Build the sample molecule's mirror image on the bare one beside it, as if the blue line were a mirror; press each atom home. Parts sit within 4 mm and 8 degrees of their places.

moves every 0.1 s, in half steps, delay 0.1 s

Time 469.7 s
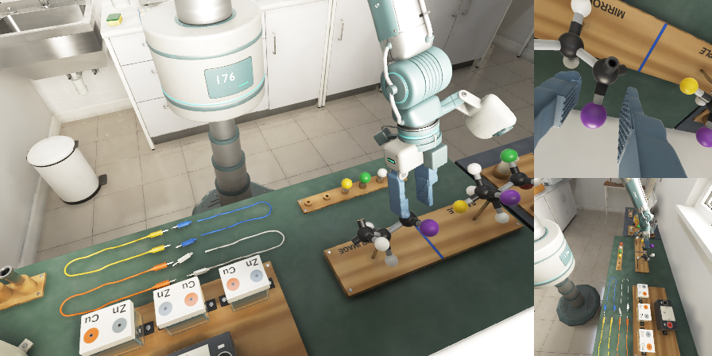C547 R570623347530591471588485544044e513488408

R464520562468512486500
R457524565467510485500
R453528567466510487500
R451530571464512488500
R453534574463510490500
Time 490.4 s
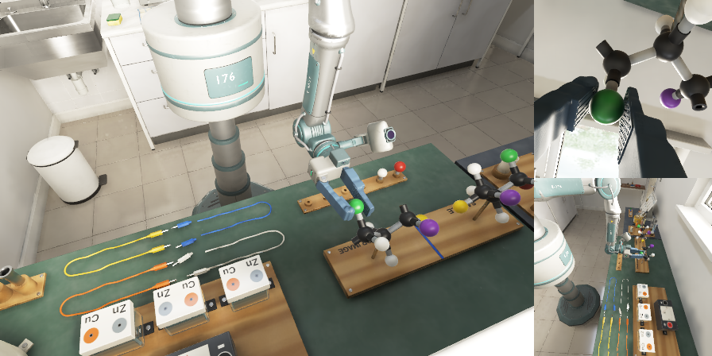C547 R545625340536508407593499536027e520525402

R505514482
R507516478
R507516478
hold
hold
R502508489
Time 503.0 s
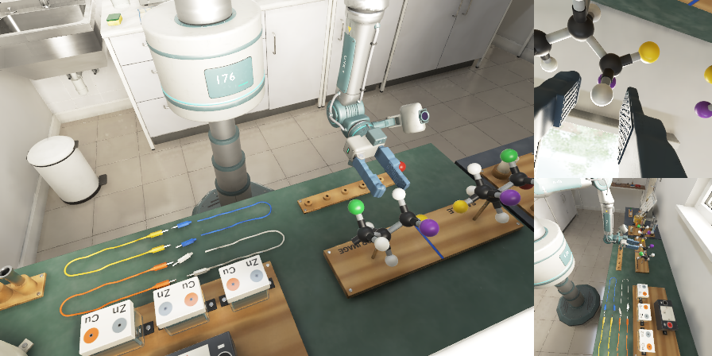C547 R569628361536517408593501537044e539523426

R539536590524494514500
R541532597523496513500
R540528599521496512500
R540528599519496508500
R539530598517498507500
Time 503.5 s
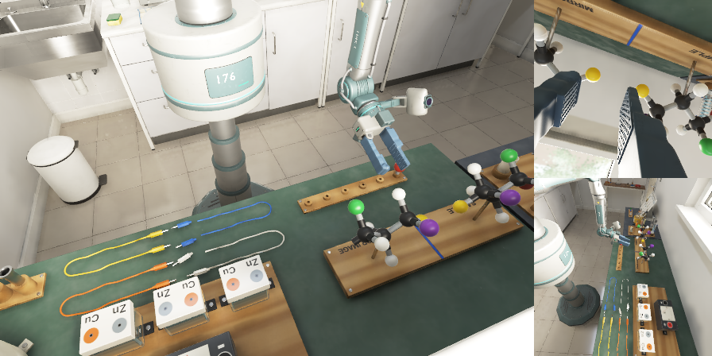C547 R580637387537538415591503541044e547518445

R535536595514502504500
R532542593512504503500
R527554585512506501500
R523558570510506499500
R517554540507506500500
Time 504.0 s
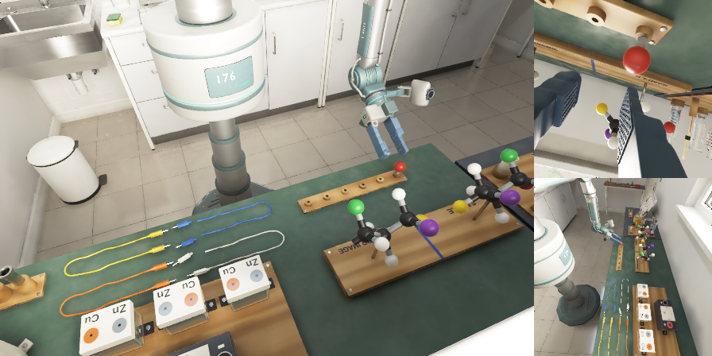C547 R589650410532548418593501537044e552526465

R512542515506504499500
R506522502
hold
hold
hold
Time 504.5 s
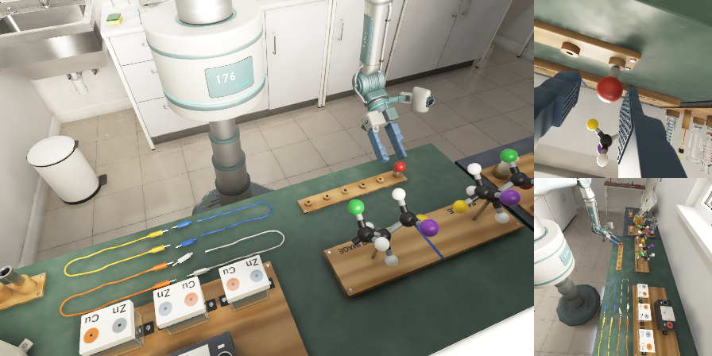C547 R591656411531550419593500535044e552531467

hold
hold
R507508483
R514520464
R515524455
R511520462
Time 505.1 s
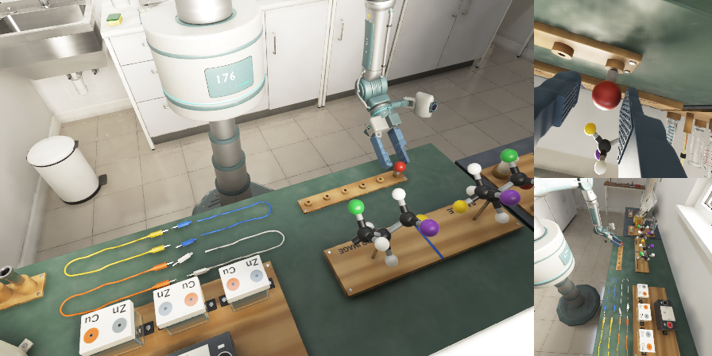C547 R594660405530550419594500535044e551536462

R504510479
R496500492
hold
R496496502
hold
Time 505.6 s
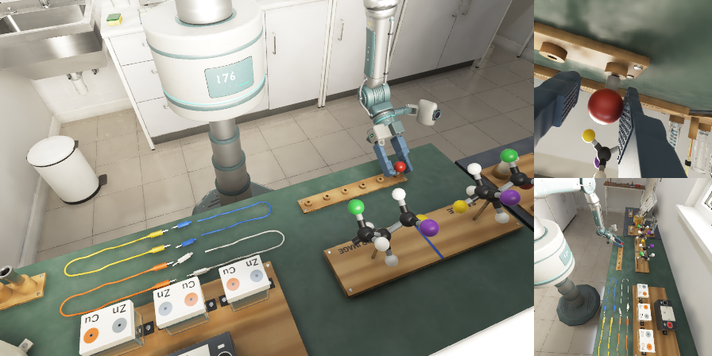C547 R594661402531550419593500536044e551538459

R497498501500502500460
R497498501500502500460
R497496501500500500460
R497496501500500500468
hold
hold
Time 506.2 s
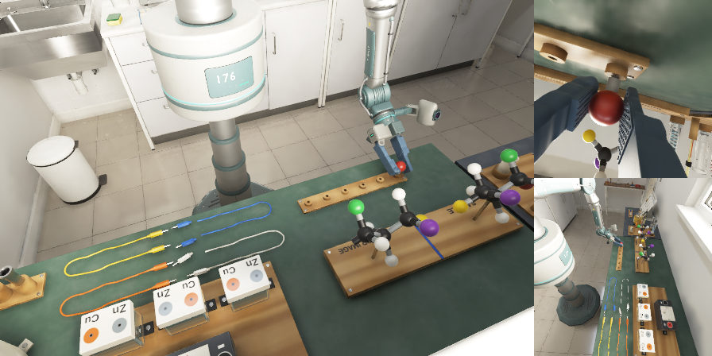C547 R594661402530550419594500535027e551538460

hold
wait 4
R499482502
R496468499501500498500
R481466482506498492500
R462472463511498483500
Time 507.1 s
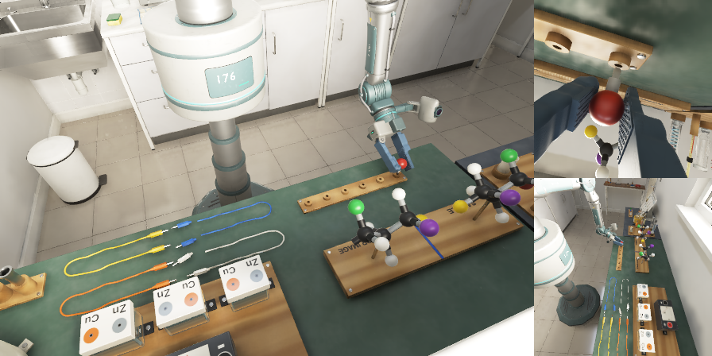C547 R593657401532551420594498535027e551532458

R448482449518500476500
R445488445520502473500
R448492449520504470500
R452494456521504468500
R458492462519506467500
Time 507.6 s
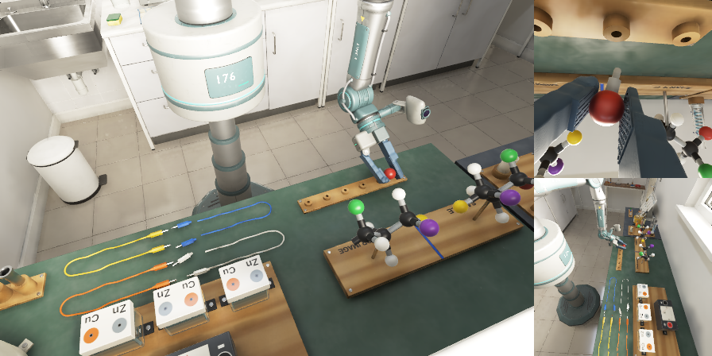C547 R580655388544555429589468531027e545525437

R461492465521506468500
R463490468521506468500
R465490470521506468500
R466490472523508469500
R466490472523508469500
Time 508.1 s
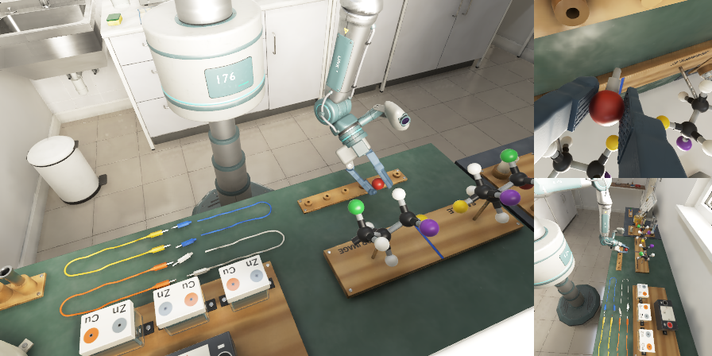C547 R571653379556554437577438516027e535524420

R467490473523508469500
R466492475523508469500
R466490475524508471500
R467488473523508472500
R468488472523510472500
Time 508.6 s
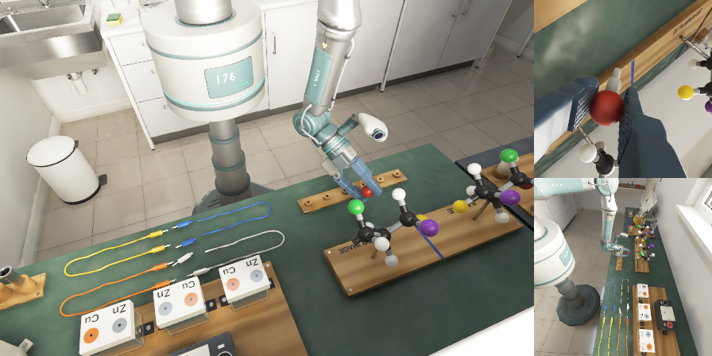C547 R563651372566550444558418494027e524524406

R467490471524510471500
R465490470524510471500
R463488468523508472500
R463486466523508472500
R462486463524510471500
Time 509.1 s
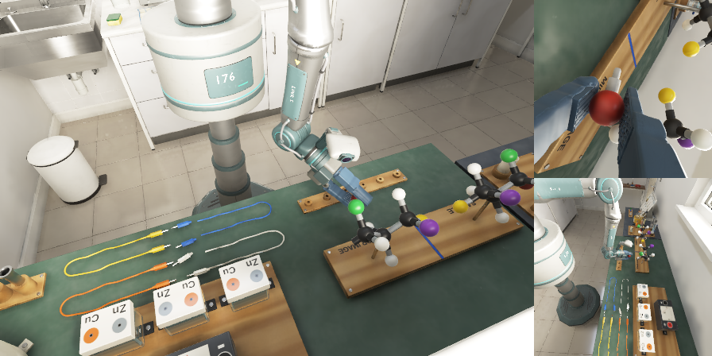C547 R554648364574544449533410470027e509526393

R462488460524510471500
R461488457523508472500
R459486454523508472500
R457486450523508469500
R455486444523506469500
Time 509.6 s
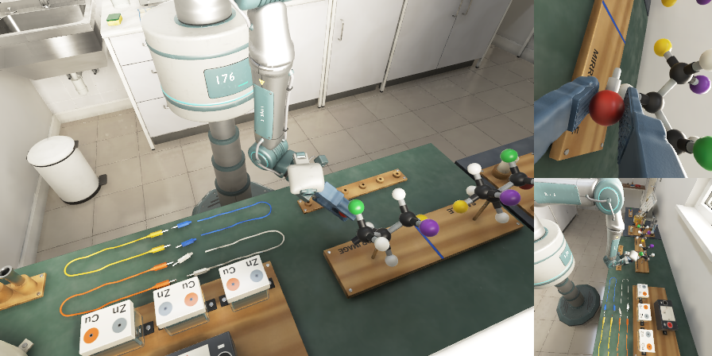C547 R543646351580535451506414449027e491529383

R454486439521506468500
R455484434521504468500
R457484431518502469500
R464484424515500469500
R474486423514498471500
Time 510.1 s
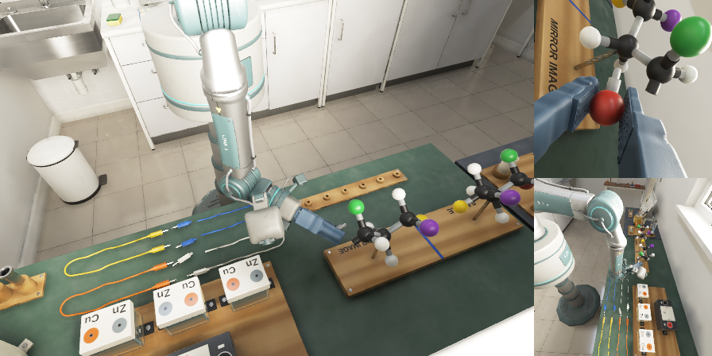C547 R532642333587519455482428433027e472537377

R496490437509496479500
R516494458503498488500
R519498482
hold
R501496503
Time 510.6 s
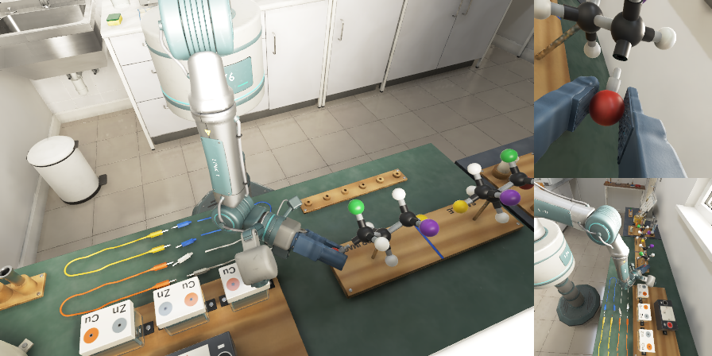C547 R533642322590512458476433430027e470544377

hold
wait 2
R502498504
R504498505
R504498505
hold
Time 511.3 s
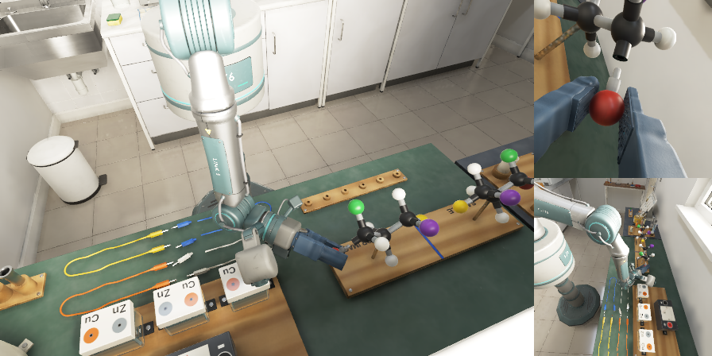C547 R534641323590512458476433430027e470543377

hold
hold
R504492505500498500500
R510488507498496499500
R513486509
R513488509
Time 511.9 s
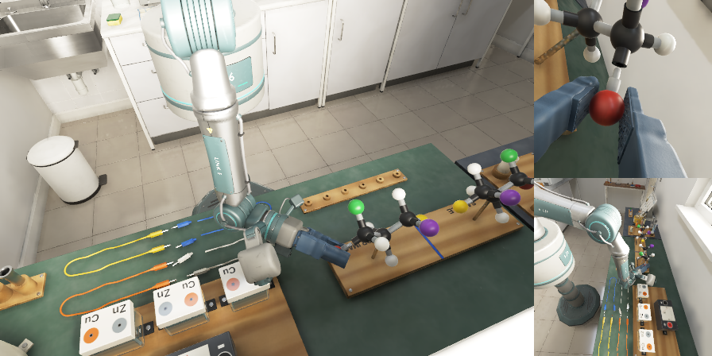C547 R535640323591511459476433430027e471543377

R514488507
R516486508
R518484509
R521484509
R525480509498498499500
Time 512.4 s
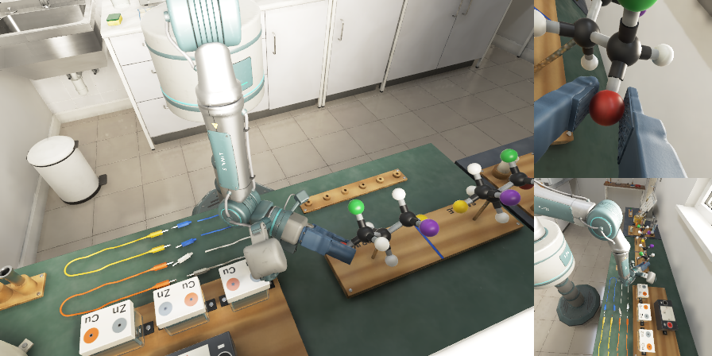C547 R537639324590512459477433430027e473540377

R528478512
hold
R527478510
hold
hold
R514486507
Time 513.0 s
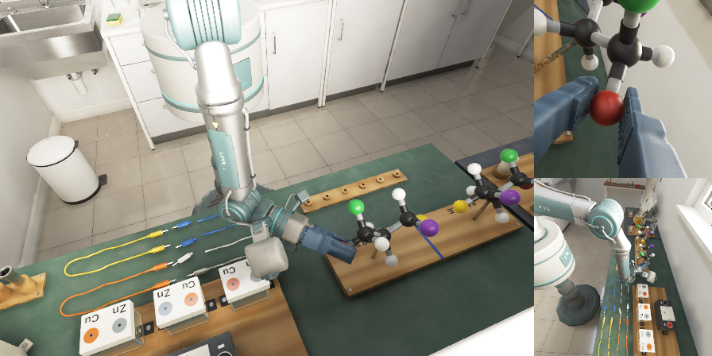C547 R537638324590513459478432430027e474539377

R505494503
R501496503
R498500503
hold
R499500504
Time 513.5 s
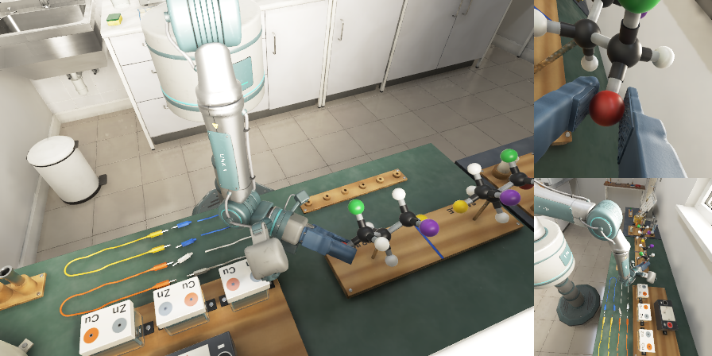C547 R538638324591511460478432431026e473541377

hold
hold
R498500503501502498518
hold
hold
R498500503503500499500
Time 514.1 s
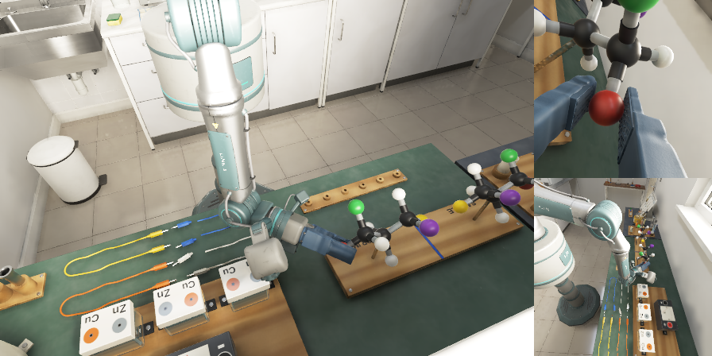C547 R537638324591511459477432431045e473541377

hold
hold
R499500504
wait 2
R497498501
R493494500
R477492506
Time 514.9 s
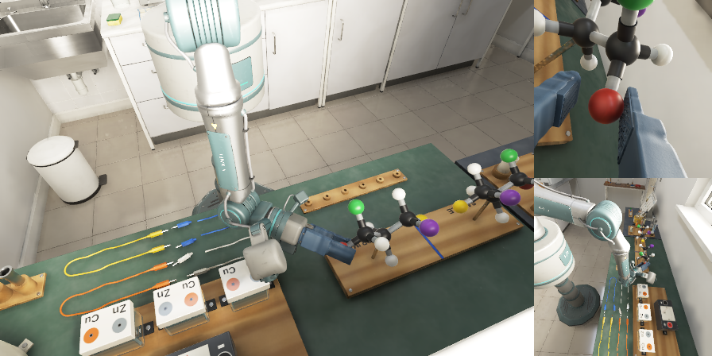C547 R537639324591511459477433430045e472541377

R461488520
R449480533
R444468545
R443458553
R445452557
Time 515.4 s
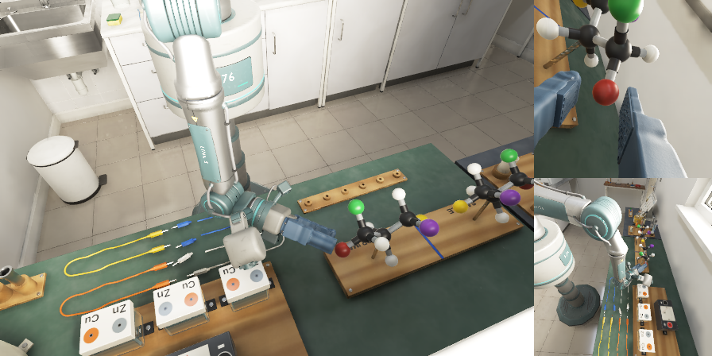C547 R525634331590511459477433430045e463532375

R457458551
R471468536
R487482520
hold
hold
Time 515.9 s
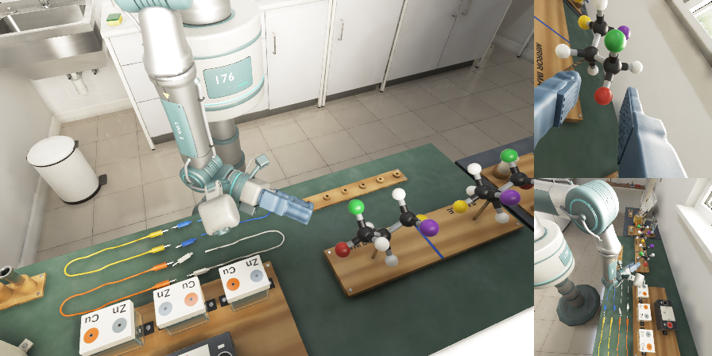C547 R516626340590511459477433430045e457525375

hold
hold
hold
hold
hold
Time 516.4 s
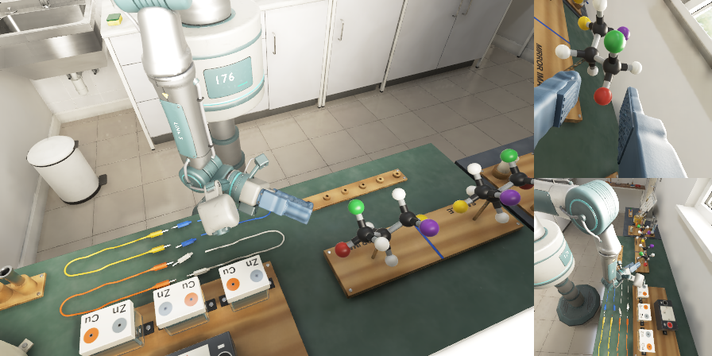C547 R516626340591511459477433430045e457525375

hold
hold
hold
hold
hold
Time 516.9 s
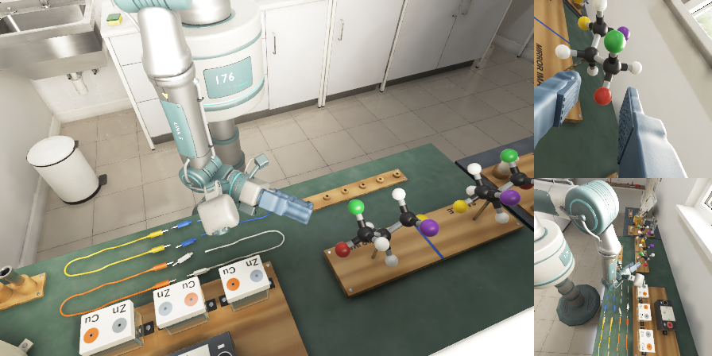C547 R516626340591511459477433430045e457525375

done
